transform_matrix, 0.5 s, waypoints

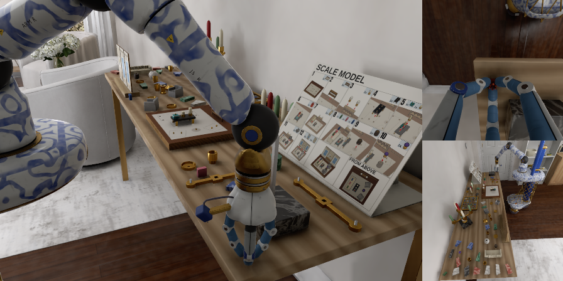R 471 -362 783, 0 0 -100, 49 87 0, 11, tips 0 -13 146, 12 7 146, -12 7 147. Base. Camera 212 -793 1231, 36 84 -40, 92 -39 0
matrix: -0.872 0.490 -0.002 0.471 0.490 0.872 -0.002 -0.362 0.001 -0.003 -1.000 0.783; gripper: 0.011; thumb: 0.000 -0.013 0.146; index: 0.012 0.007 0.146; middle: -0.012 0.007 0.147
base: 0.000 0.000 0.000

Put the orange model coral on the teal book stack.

matrix: -0.859 0.513 0.002 0.468 0.513 0.859 0.001 -0.340 -0.001 0.001 -1.000 0.835; gripper: 0.000; thumb: 0.000 -0.010 0.145; index: 0.008 0.005 0.144; middle: -0.008 0.005 0.144
